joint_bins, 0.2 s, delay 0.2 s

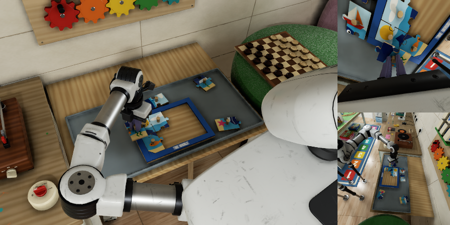R joints -65 99 89 114 81 88 9, 681 52 804, -1 -1 -100, -86 -51 1, 12. Torso joints 501. Base. Camera 94 321 1635, 53 -37 -76, -55 -83 2

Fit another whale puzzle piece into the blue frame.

137 130 129 144 129 124 102 1 128 128 128 128
